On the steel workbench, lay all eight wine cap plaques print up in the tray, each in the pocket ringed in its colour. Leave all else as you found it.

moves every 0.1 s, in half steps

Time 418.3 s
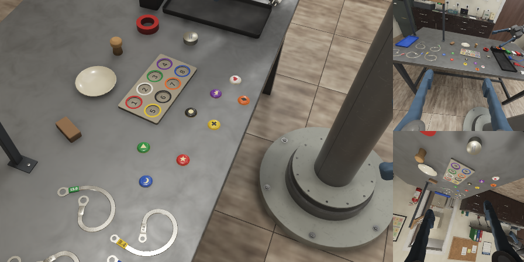C554 R499649455478549416592539499124e583638552 L578638344419546536541499591124e711586313

R500500500500500500460
R504502497503492504460
R509508492506478511460
R514514486511466518500
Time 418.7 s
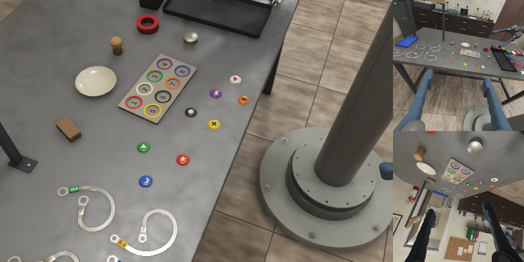C554 R500649455480549415591541503119e581638552 L578638344419546536541499591124e711586313

R519520481514458522460
R525522478514456522460e451490498
R527524477514456522460
R527526477514456522460
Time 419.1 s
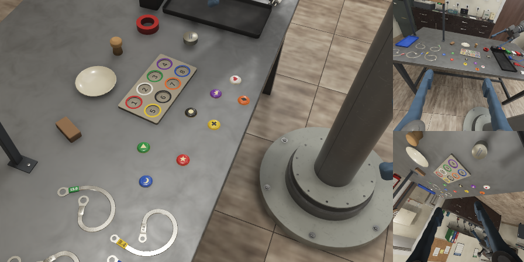C554 R503653451496555417580551530071e574636552 L578638344419546536541500591124e711586313

R525526478514456524460
R525526478514456524468
R527524477514456522500
R527524477514456522500e445488487
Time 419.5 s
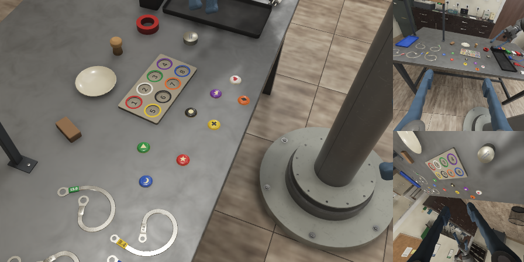C554 R508658447508562422563557552041e565634552 L578638344419546536541500591124e711586313

R525526478514456522500e447490485
R525526478514456524500e446490481
R525524478514456524500e446488481
R525524478514456524500e446488479
